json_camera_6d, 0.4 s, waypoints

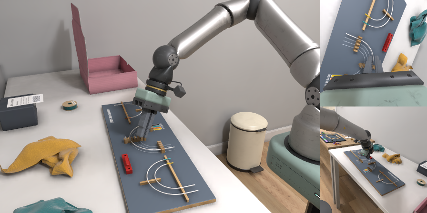R -51 76 822, -30 95 4, -60 -16 -79, 7. Camera 1329, -1 -90 -44
{"arm": {"position": [-0.051, 0.076, 0.822], "rotation": [0.743, 0.260, -0.617, -0.597, -0.161, -0.786], "gripper": 0.007}}

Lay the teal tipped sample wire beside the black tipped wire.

{"arm": {"position": [-0.043, 0.074, 0.807], "rotation": [0.535, 0.201, -0.821, -0.788, -0.231, -0.570], "gripper": 0.009}}
